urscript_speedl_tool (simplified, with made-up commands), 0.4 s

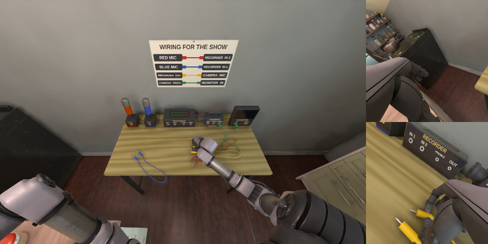R 84 783 443, -14 99 -3, -19 0 98, 0, tips 14 35 107, 22 55 109, 5 44 63, -12 42 56, -28 39 51. L -448 469 73, -3 100 9, 92 7 -40, 96, tips 15 12 123, 26 -105 124, 5 -106 125, -16 -106 122, -40 -102 103. Base. Head -46 49. Camera 780, 0 75 66, 100 0 0

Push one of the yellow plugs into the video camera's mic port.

right: speedl(in_tool([0.004, 0.001, -0.033, -0.01, 0.00, 0.04]), a=5)
right: rq_move(255)
right: set_thumb([0.000, 0.000, 0.000])
right: set_index([0.000, 0.000, 0.000])
right: set_middle([0.000, 0.003, -0.001])
right: set_ring([0.000, 0.000, 0.000])
right: set_little([0.000, 0.000, 0.000])
left: speedl(in_tool([0.000, 0.000, 0.000, 0.00, 0.00, 0.00]), a=5)
left: rq_move(0)
left: set_thumb([0.000, 0.000, 0.000])
left: set_index([0.000, 0.000, 0.000])
left: set_middle([0.000, 0.000, 0.000])
left: set_ring([0.000, 0.000, 0.000])
left: set_little([0.000, 0.000, 0.000])
set_base([0.000, 0.000, 0.000])
set_head([0.00, 0.00])
